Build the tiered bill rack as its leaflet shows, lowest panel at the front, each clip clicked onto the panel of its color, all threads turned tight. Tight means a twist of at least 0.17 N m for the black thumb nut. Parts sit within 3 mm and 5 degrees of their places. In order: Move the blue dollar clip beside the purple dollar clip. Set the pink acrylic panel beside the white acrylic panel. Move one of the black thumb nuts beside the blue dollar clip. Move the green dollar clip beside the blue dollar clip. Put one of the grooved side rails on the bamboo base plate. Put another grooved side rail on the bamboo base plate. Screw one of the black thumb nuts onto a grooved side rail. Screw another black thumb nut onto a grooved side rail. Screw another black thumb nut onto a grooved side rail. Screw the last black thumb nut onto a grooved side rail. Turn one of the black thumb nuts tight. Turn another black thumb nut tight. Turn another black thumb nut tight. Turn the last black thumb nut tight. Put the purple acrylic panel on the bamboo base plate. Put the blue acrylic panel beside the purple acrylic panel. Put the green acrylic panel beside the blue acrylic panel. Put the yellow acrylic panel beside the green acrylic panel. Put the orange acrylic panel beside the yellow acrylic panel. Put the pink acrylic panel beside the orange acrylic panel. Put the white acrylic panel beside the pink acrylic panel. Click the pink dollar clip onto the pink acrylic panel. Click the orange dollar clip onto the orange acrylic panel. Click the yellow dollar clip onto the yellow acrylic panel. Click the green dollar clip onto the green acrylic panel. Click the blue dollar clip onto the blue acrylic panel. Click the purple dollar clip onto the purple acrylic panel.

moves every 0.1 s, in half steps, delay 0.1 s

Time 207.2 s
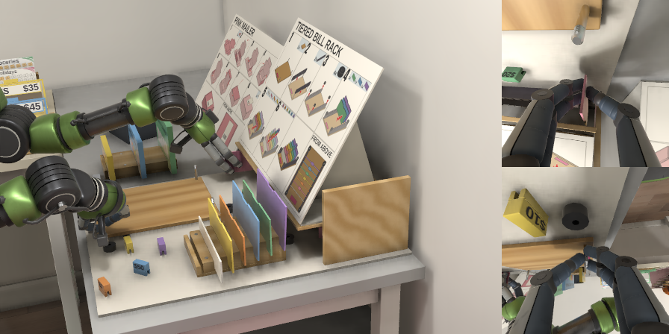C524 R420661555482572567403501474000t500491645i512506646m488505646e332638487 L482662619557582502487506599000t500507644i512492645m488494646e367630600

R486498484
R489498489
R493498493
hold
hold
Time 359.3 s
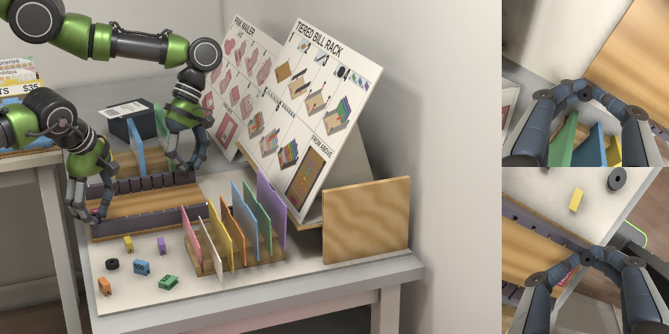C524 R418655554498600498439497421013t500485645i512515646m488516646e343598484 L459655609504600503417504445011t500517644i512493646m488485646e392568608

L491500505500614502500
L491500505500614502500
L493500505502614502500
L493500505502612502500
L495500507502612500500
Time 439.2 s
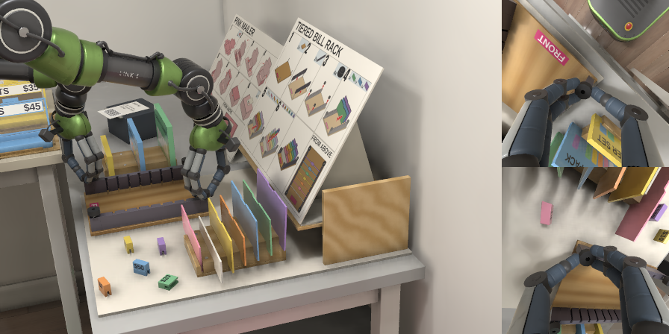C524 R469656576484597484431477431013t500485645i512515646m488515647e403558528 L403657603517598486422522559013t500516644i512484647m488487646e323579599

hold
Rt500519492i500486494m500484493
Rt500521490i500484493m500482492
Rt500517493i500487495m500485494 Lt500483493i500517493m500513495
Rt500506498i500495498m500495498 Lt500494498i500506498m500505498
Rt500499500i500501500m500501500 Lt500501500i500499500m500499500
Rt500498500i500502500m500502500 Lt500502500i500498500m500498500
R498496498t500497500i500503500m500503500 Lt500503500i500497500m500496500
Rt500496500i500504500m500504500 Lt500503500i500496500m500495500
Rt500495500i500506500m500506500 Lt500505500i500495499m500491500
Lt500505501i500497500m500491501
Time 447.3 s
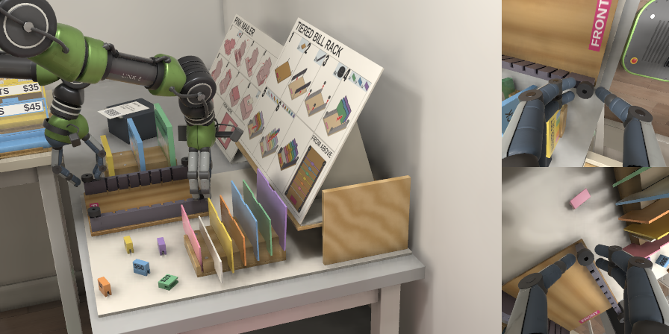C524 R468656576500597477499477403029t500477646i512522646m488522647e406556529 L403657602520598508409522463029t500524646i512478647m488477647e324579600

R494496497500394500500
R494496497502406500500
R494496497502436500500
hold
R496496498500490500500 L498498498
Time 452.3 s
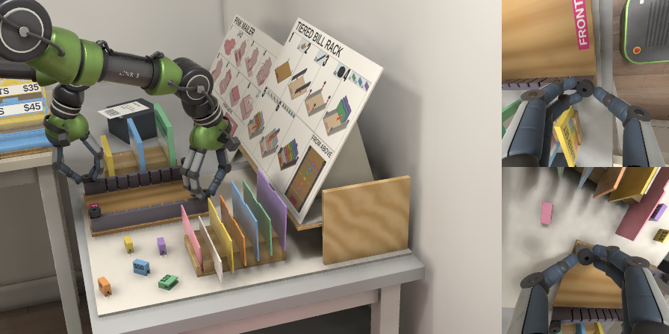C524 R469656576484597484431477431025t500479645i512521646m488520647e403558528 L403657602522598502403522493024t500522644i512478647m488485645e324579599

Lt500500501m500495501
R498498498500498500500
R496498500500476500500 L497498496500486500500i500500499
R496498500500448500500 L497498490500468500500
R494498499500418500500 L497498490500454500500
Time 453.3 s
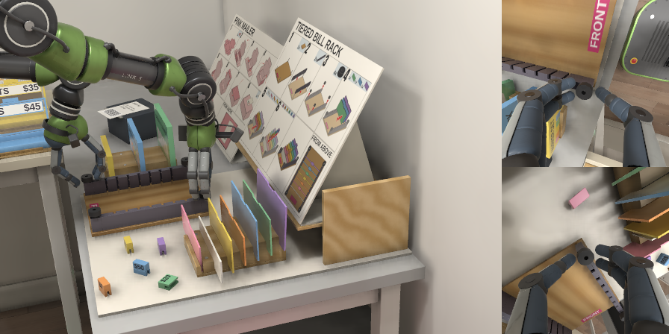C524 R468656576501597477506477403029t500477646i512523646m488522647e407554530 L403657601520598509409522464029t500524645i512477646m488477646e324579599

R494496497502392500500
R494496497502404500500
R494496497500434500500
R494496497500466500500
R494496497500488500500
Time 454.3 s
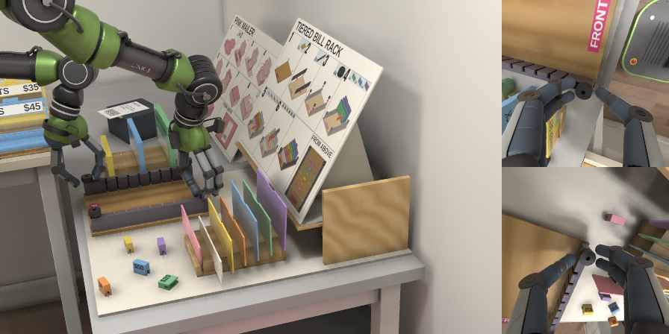C524 R468656576516597484569478431027t500478646i512522646m488521647e413548533 L403657601520598508410522463028t500523645i512478646m488478646e323579599

R498496498t500505500i500496500m500495500 Lt500495500i500504500m500505500
Rt500505500i500496500m500495500 Lt500495500i500504500m500505500
Rt500505500i500496500m500495500 Lt500495500i500504500m500505500
Rt500501500i500499500m500500499 Lt500501500i500504500m500505500
Rt500509496i500495498m500493497 Lt500497499i500501500m500502500
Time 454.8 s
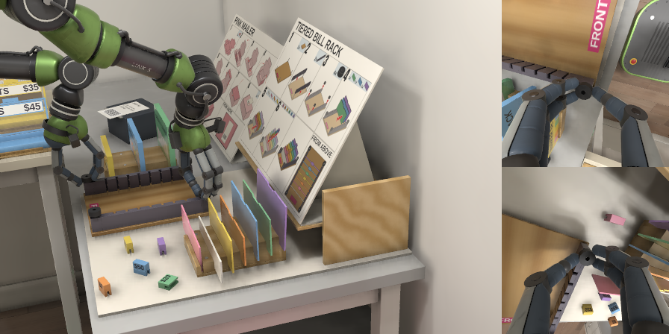C524 R468656576516597484569478431018t500483646i512518647m488517647e413547533 L403657601520598509410522463018t500518646i512483647m488484647e323579599

Rt500518491i500487495m500486494 Lt500487494i500509496m500509496
Rt500526486i500480492m500478491 Lt500477489i500515494m500516493
R498496498500502500500 Lt500474486i500519492m500519491
R498496498500528500500i500481492 L498496500500514498500t500476488
R500496498500562500500 L498496500500530498500
R500496498500596500500t500523488 L498496500500544500500i500519492
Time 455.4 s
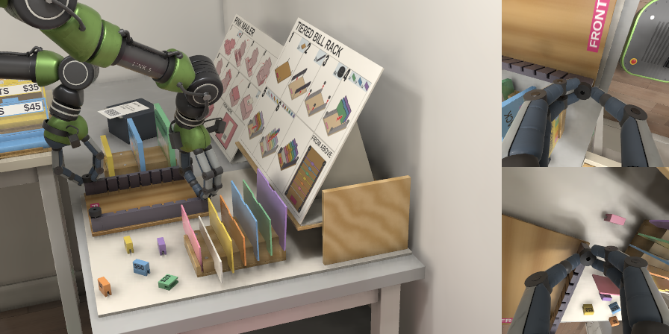C524 R468656576514598483562478425013t500486644i512517646m488515646e412549532 L403657601521598508408522467013t500515644i512484646m488486646e323579599

R500496498500618498500 L498496500500550500500
R502496500500620498500 L498498500500538500500
R500496500500610498500 L496498500500522500500
R500494502502578500500
R498496502500542500500
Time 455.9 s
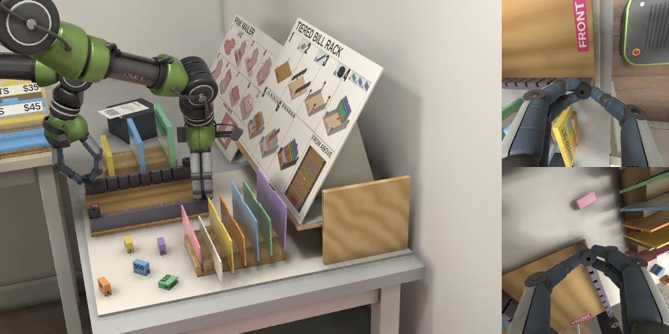C524 R469656575497597477488477403013t500486644i512517646m488516647e405557528 L403657601522598502403522492013t500515644i512483646m488486646e323579599

hold
hold
hold
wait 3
Lt500478490i500521491
hold
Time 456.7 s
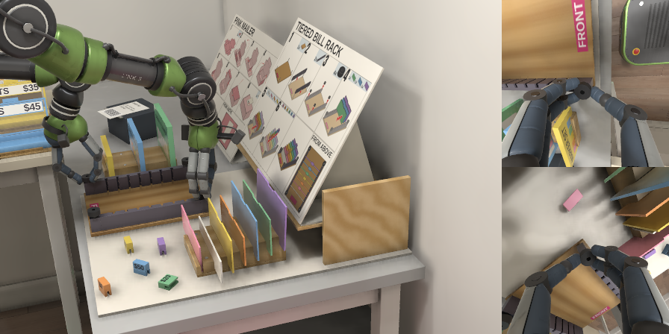C524 R469656576494597478477477405013t500486644i512517646m488516647e405557528 L403657601522598502403522491013t500515644i512483646m488486646e323579599

hold
R498496500500522500500t500522489m500478490 L500496498500516500500
R498496498500552500500 L500496498500532498500
R498496498500578500500 L500496500500546498500
R498496498500586498500 L498496500500552498500
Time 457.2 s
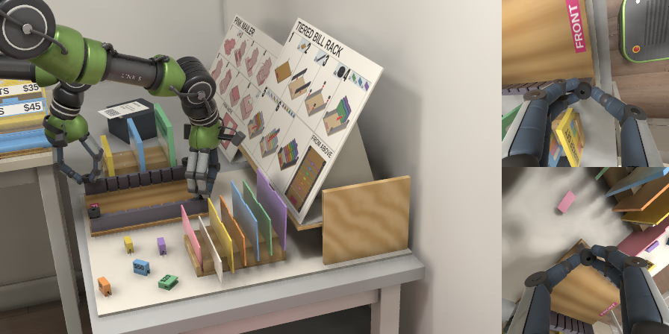C524 R469656576490597479461477411013t500486644i512517646m488516647e405557528 L403657601522598499402522502013t500515644i512484646m488486646e324579599

R498496500500570498500 L498496498500542500500
L500498498
Li500523489m500512494
R496498500500506500500 L500498498502504498500
Lm500510495
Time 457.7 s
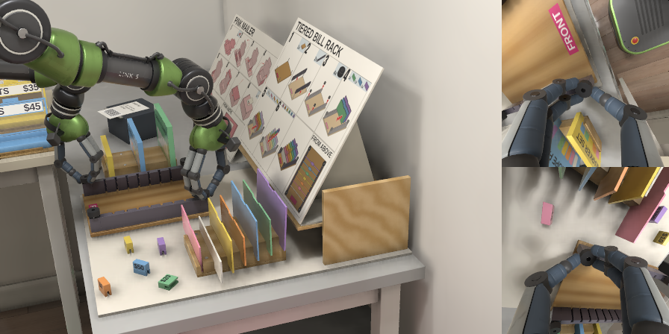C524 R469656576484598484432478430013t500486644i512516646m488516647e403558528 L403657602521598494405521523011t500515644i512483647m488491644e324579599

hold
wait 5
Rt500521490m500478490 Lt500479490m500509496
Rt500510496i500491497m500489496 Lt500490496i500511496m500504498
Rt500499500i500500501m500500501 Lt500501500i500500501m500499500
Rt500498500i500502500m500502500 Lt500502500i500498500m500498500
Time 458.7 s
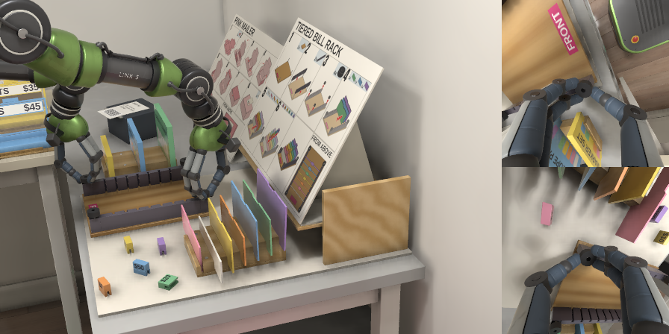C524 R469656576484598485431478431014t500485644i512516646m488516647e403558528 L403657601521598495405521523012t500515644i512482647m488490645e323579599

Rt500498500i500503500m500503500 Lt500502500i500497500m500497500
Rt500497499i500504499m500504499 Lt500503500i500496499m500496500
R496498500t500495500i500505500m500505499 Lt500505500i500496500m500491501
Rt500494501i500505500m500504500 Lt500506501i500498500m500489502
Ri500503500m500502500 Lt500504501
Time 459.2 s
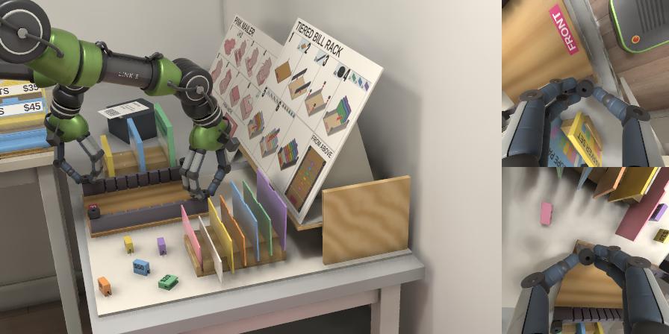C524 R469656576484598485431478431024t500480644i512521646m488522647e403558528 L403657601521598495405522523023t500521645i512478647m488484645e323579599

Ri500501500 Lm500495501
Ri500499500
R497498496500482500500 L498498498
R495498493500454500500 L497498494
R493498493500422500500 L495498493
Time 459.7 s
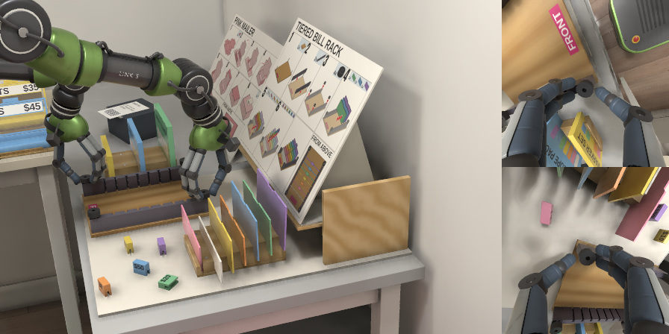C524 R469656576485597484435478428029t500477646i512523646m488523647e403558528 L403657601521598495405522523029t500524645i512478647m488478647e323579599

R493498495500402500500
R492498499500390500500
R494496499500386500500
R494496499502384500500
R494498497502386500500
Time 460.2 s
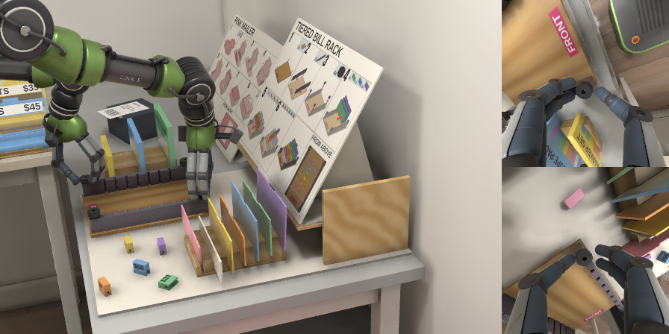C524 R468656575498597477494477403029t500476646i512522646m488523647e405557528 L402657601521598495405522523029t500524645i512478647m488477647e323579599

R494498497502392500500
R494496497500402500500
R494496497500426500500
R494496497500458500500
hold
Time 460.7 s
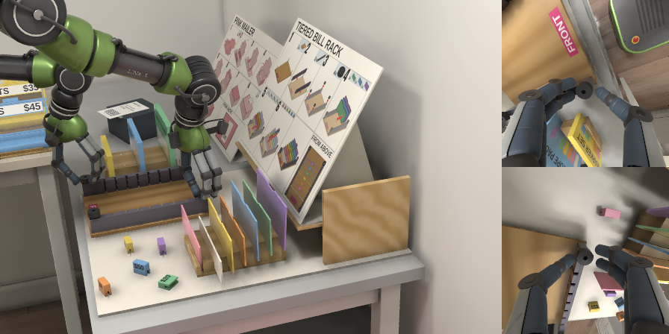C524 R468656575515597483566477429029t500476646i512522646m488523647e410551531 L403657601521598495405522523029t500524645i512478647m488477647e323579599

hold
R498498498
hold
hold
hold
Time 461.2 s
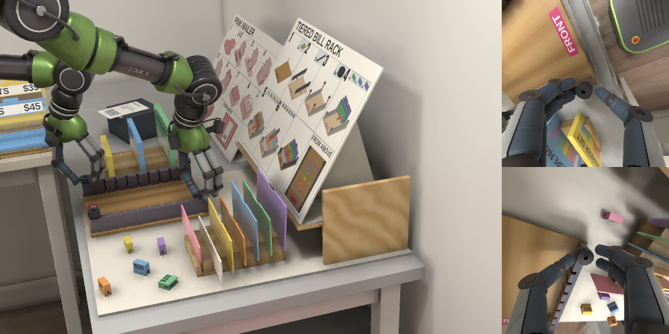C524 R468656575516597484569477431029t500476646i512522646m488523647e411551531 L402656601521598495405522523029t500524645i512478647m488477647e323579599

Rt500501500m500499500 Lt500499500i500501500m500501500
Rt500505500i500496500m500495500 Lt500495500i500505500m500505500
hold
Rt500505500i500496500m500495500 Lt500495500i500505500m500505500
Ri500496500m500495500 Lt500495500i500505500m500505500
Rt500500499i500496500m500495500 Lt500495500i500501500m500505500
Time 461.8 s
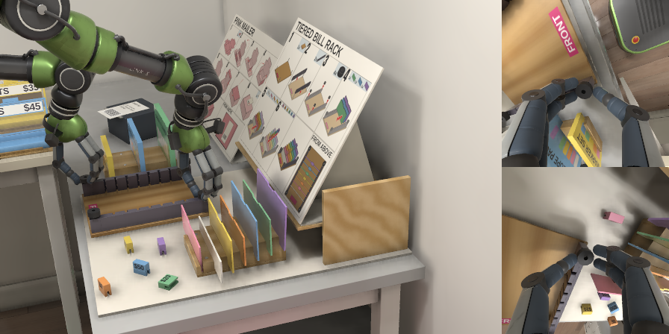C524 R468656575516597484569477431022t500480646i512519646m488518647e411551531 L402657601521598495405522523021t500519645i512481647m488482647e323579599

Ri500496501m500495500 Lt500501500m500505500
Ri500501500m500495500 Lt500494498i500506498m500504499
Ri500501500m500494500 Lt500484493i500514495m500511495
Rt500505499i500495498m500496498 L498500498t500480491i500517494m500513494
Rt500514495i500487496m500490495 Lm500513494
Rt500515495i500487496m500490495 Li500516494
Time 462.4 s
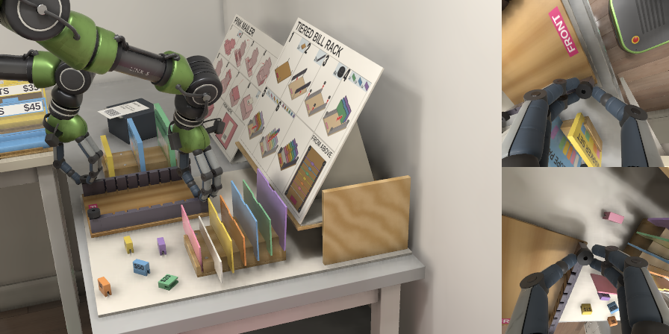C524 R468656575516597484569477431018t500480645i512517647m488513647e411551531 L402657601521598495405522523015t500517645i512483647m488486646e323579599

Rt500512496i500489497 Lt500480491i500518493m500515494
R496496500500510500500t500514494i500488495m500489495 Lt500478490i500520492m500517493
R498496500500528500500t500516493i500485494m500487494 Lt500475488i500522491m500518492
R498496500500542500500
R500496500500550500500t500517493i500485494m500485494
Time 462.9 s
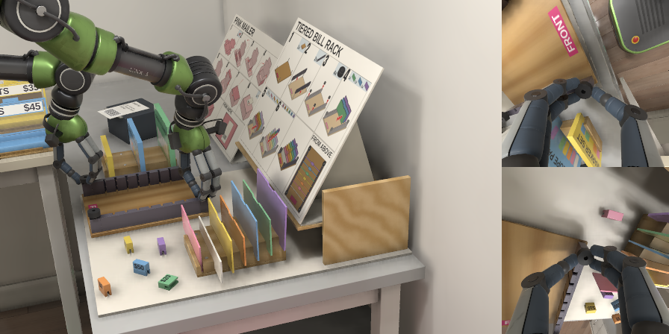C524 R468656575514597482562477425014t500482644i512515646m488512646e410551531 L402657601521598495405522523014t500516645i512483647m488486646e323579599

R500496500500542500500t500519492i500483493m500484493 Lt500479490i500520492m500516493
Rt500521490i500480492m500485493 Lt500483493i500517494m500512495
R500494498502510498500t500522489i500479491 Li500517493
hold
R498496498
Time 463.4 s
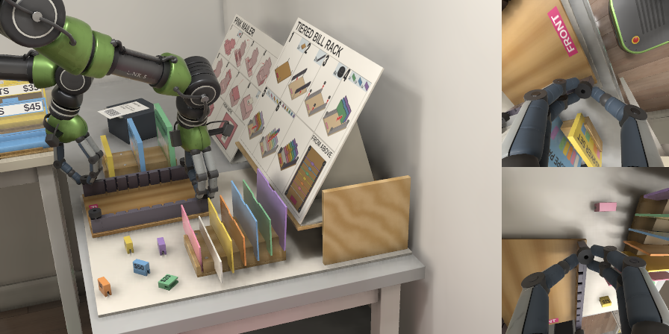C524 R468656575510597480545478413012t500483644i512515646m488508645e409553530 L403657600521598495405522523014t500516645i512483647m488486646e323579599

Lt500482492i500518492m500514494
Lt500479490i500521491m500517493
Lt500476488i500523490m500519492
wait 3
Rt500521490i500478490
R500496498500512500500
R500496498500528500500
R500494500500544500500
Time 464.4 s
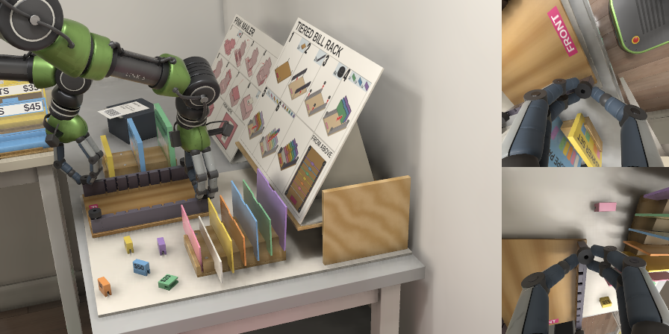C524 R468656575509598480542478412012t500483644i512515646m488508645e408554529 L403657600521598495405522523013t500515644i512483647m488486646e323579599

R500494500500552498500
R502496500500544498500
R500496498500528498500
hold
hold
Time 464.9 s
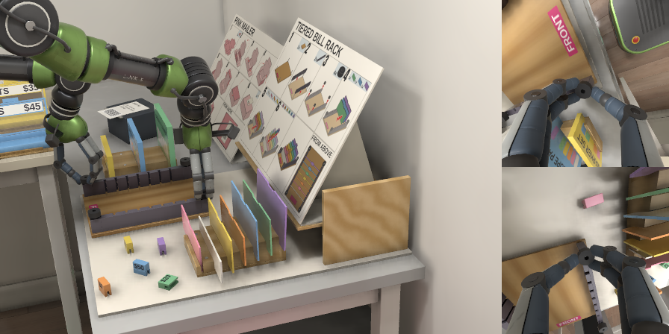C524 R468656575503597478516478404012t500484643i512515646m488511646e406556528 L403657600521598495405522523013t500515644i512483647m488486646e323579599

Lt500480491i500522491m500517493
Lt500485494i500518493m500513495
Lt500483493i500519492m500514494
Lt500481491i500521491m500516493
Lt500478489i500522490m500518492
Lt500477489i500523490
Lt500479490i500522490m500517492
Rt500512496i500488495m500490496 Lt500488495i500512495m500509496
Rt500501500i500499500m500499500 Lt500499500i500501500m500501500
Rt500499500i500501500m500501500 Lt500501500i500499500m500499500
Rt500498500i500503500m500502500 Lt500503500i500498500m500498500
Rt500497499i500504499m500503499 Lt500503500i500497500m500497500
Rt500494500i500507499m500509499 Lt500506500i500495500m500493500
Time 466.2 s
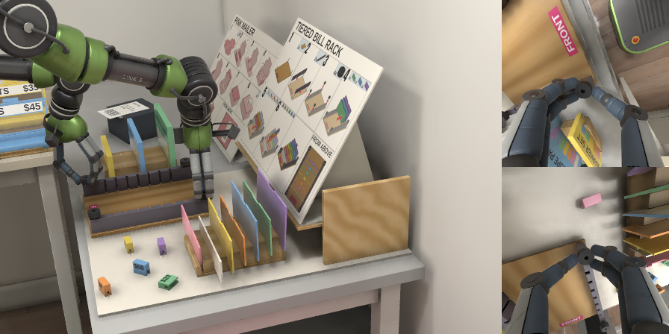C524 R468656575504597478515478404018t500481644i512517647m488513647e405556528 L403657600521598495405522523019t500518645i512480647m488483647e323579599

Rt500493501i500507500m500511500 Li500495499m500493499
Rt500496501i500505500m500511500 Li500497500m500495500
Rt500499501m500505500 Lt500502500
Rm500501500
L498494500
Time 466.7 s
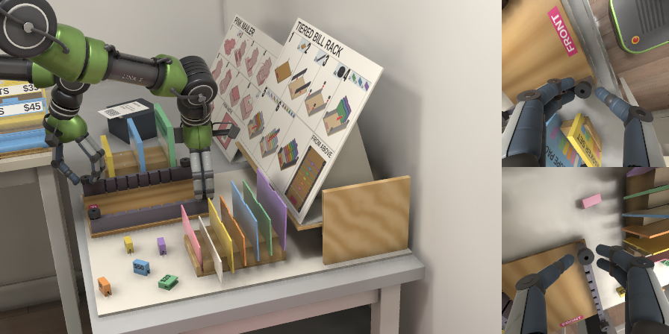C524 R468656575504597478515478404032t500475645i512524646m488525646e405556528 L402657600521598495405522523031t500524645i512476647m488476647e323579599

L498484500498500498500
L498466500499500492500i500501499
L498442500500498482500
L502428500503492474500
L508426501505480472500
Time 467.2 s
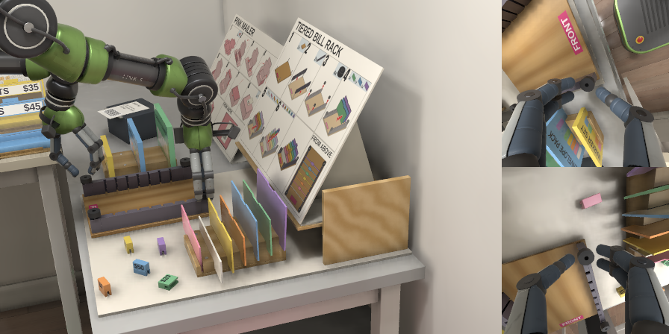C524 R468656575503597478515478404031t500476645i512524646m488524646e405556528 L403650601528596495407528523030t500524645i512477646m488476647e319579599

L520442502509462477500
L536464504514442484500
L545488508518426488500
L553502509518416488500
L555506511516410482500
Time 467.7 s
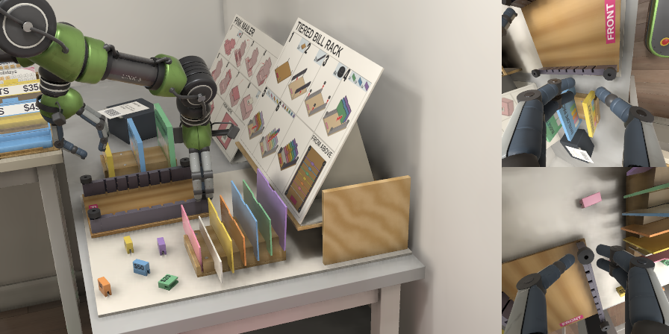C524 R468656575504597478515478404031t500476645i512524646m488524646e406556528 L410641602539590517409541491030t500524645i512477646m488476647e316579600

L555508509515406476500
L553508511513404473500
L553508511510404471500
L555506513508404471500
L555506513504404470500
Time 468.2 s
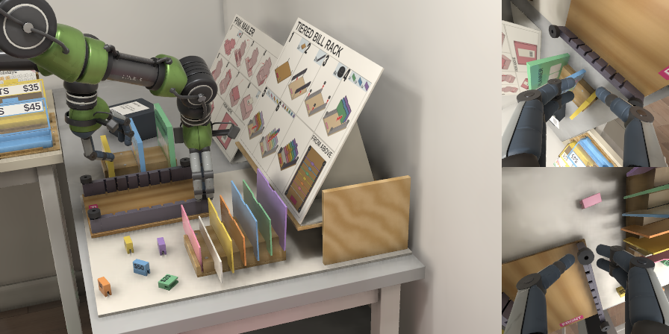C524 R468656575504597478515478404031t500476645i512524646m488524646e405556528 L422643606529580552444558441030t500524645i512477646m488476647e329579599

L555506513499406472500
L555506513495408473500
R498494500 L553506513493410475500
R496486500 L553504514489410476500
R496470500 L550504516487410476500
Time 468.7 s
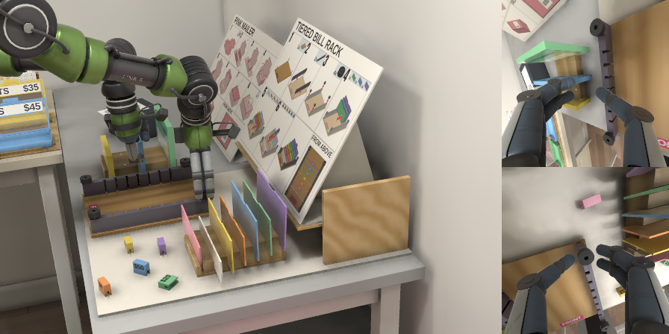C524 R468655575503597478515478404031t500476645i512524646m488524646e405557528 L435645609499578562513562422030t500524645i512477646m488476647e348575597

R496448498500498500500 L552504516483408476500
R494430497500492500500 L552504516481408477500
R487424494500480500500i500499500 L552502516477410477500
R473434491500464500500 L550502518475410477500
R456454484498444500500 L550504520470412478500
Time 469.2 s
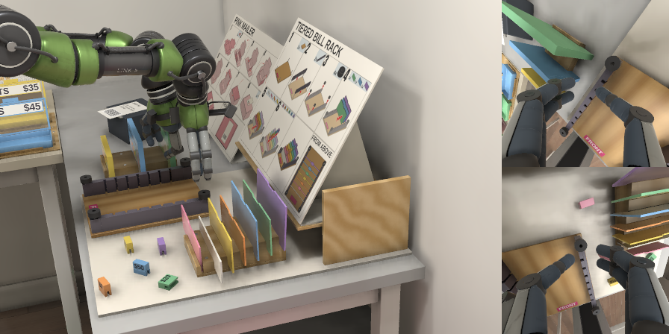C524 R467642574506598479525478406031t500476645i512524646m488524646e397564523 L446646613476588540571544445030t500524645i512477646m488476647e362570600

R434474478498430500500 L548504520470414478500
R411488471498422502500 L544506517470422480500
R389496466500418502500 L535508514474434483500
R374498460500416502500 L525510509479452487500
R366500457500414500500 L513512506487470490500
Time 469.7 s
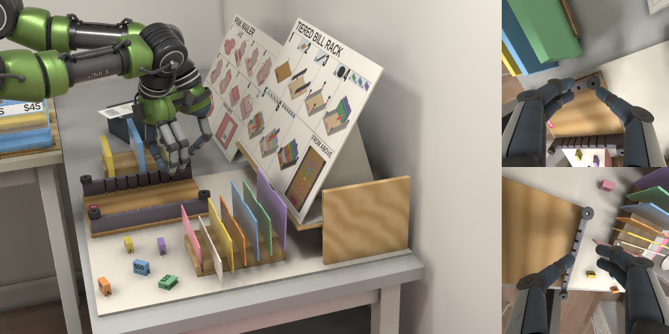C524 R451639569516597484568477430031t500476645i512523646m488524646e386571516 L455648616475596508595526483030t500524645i512477646m488476647e369566604

R366502455500414500500 L506510501
R374510456500416500500 L500508500498494498500
R386518462500416500500
R405528468500420498500 L498500500500500500500
R428536475500428498500
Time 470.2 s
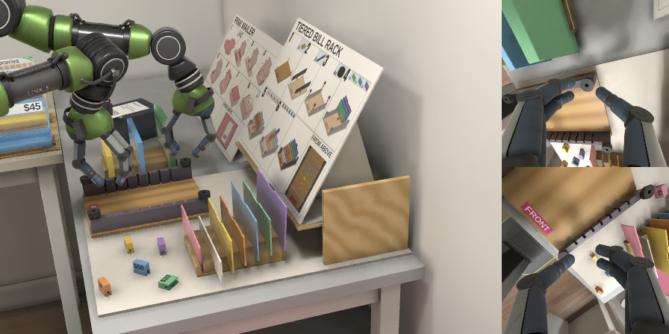C524 R422641560524597499597476491031t500476645i512523646m488524646e362578501 L457650616477597502597523491030t500524645i512477646m488476647e371565606

R452538484500442498500
R471534490498458500500
R484528496498474502500
R494518497498486504500
R498510500
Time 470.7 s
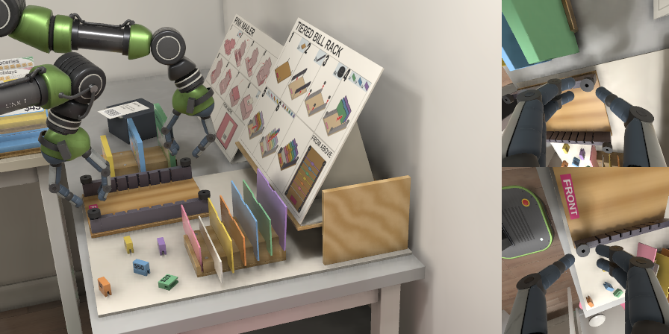C524 R415649558523597506595477522031t500476645i512523646m488524646e359579498 L457650616477597502597523491030t500524645i512477646m488476647e371565606

hold
hold
L498498500
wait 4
R500500500
hold
R500500500
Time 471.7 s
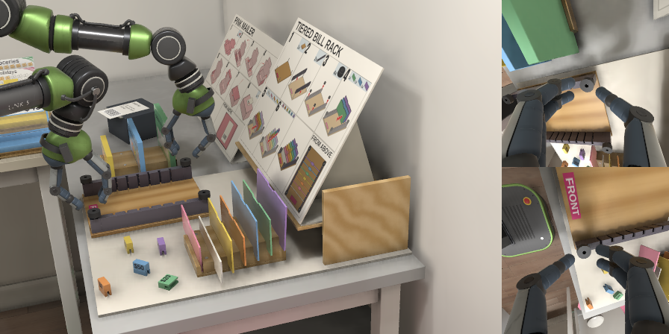C524 R415649558522597506595477522031t500476645i512523646m488524646e359579498 L457650616477597502597523491030t500524645i512477646m488476647e371565606

hold
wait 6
R498502500498492500500t500501500i500499500 L498502500t500499500m500501500
R500506498498484500500t500508498i500494499m500494499 L498506500t500494499i500505499m500505499
R500512498498478500500t500503500i500497500m500498500 L498512502t500497500i500502500m500503500
R500518498500476500500t500511497i500491498m500491498 L498518502500500498500t500492497i500507498m500507498
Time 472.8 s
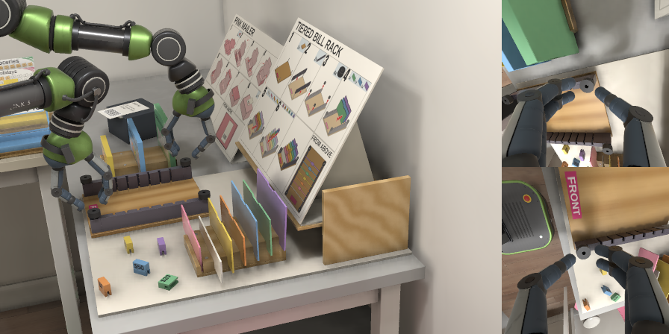C524 R416650558522597506593478528025t500479644i512521646m488522646e359579499 L457651616477597502597523491026t500521645i512478646m488478646e371565606

R498524498500482500500t500496502i500503501m500502501 L496522501t500503501i500498501m500498501
R498524498 L496522500
R498520498t500493502 L498516500m500496501
R498514500 L500512498
Ri500501500
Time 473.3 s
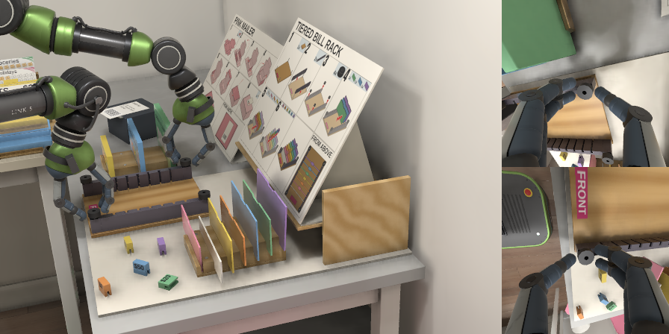C524 R416655558521597508590478537029t500477646i512522647m488522647e360579500 L457656616478597502597522491028t500523645i512478647m488478647e373564606

R498502500
hold
L496498500
hold
hold
Rt500504500i500496500m500496500 Lt500496500i500504500m500504500
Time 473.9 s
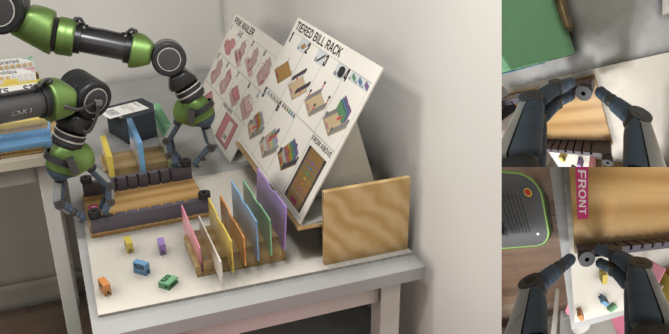C524 R416656558521597508590478537029t500476646i512522647m488522647e360579500 L457656616478597502597522491029t500523645i512478647m488477647e373564606

Rt500505500i500495500m500495500 Lt500495500i500505500m500505500
Rt500505500i500495500m500495500 Lt500495500i500505500m500505500
Rt500505500i500495500m500495500 Lt500495500i500505500m500505500
Rt500505500i500495500m500495500 Lt500495500i500505500m500505500
Rt500500499i500495500m500499500 Lt500500499i500505500m500501500
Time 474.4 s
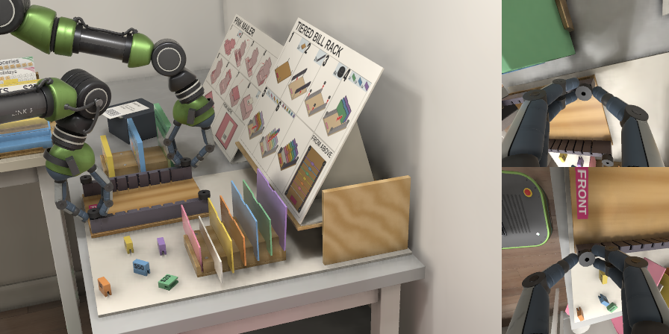C524 R416656558521597508590478537019t500481646i512517647m488518647e360579500 L457656616478597502597522491019t500518646i512483647m488482647e373564606

Rt500501500i500499500m500499500 Lt500501500i500505500
Rt500511496i500493497m500492497 Lt500494498i500503499m500505498
Rt500521491i500486494m500484494 Lt500483494i500510496m500513496
Rt500527486i500480491m500478490 Lt500478491i500513494m500517494
R498498500500506500500m500479491 L498498500500506500500t500480491i500513494
R500498502500536500500t500524488 L499498496500536500500
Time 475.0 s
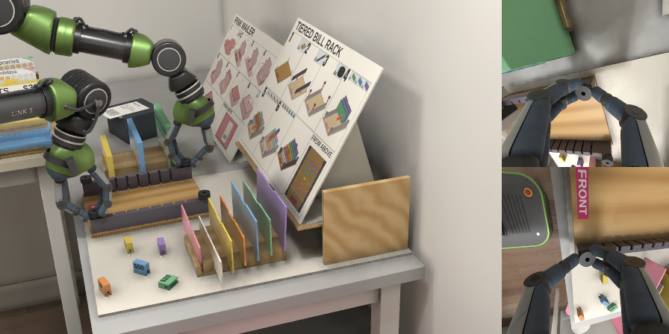C524 R415656558521598508590478537014t500484645i512515646m488516647e360579500 L457656616478597502597522491014t500516645i512487647m488484647e373564606

R500498502500572500500i500480491 L497498494500572500500t500482492i500513494
R500498502500608498500 L495498491500606500500
R500498502500630498500 L495498491500626500500t500481492i500514494m500517494
R502498502500640498500 L495498489500636500500t500479490i500516493m500519492
R502498500500644500500 L497498490498640500500t500476488i500518491m500520491
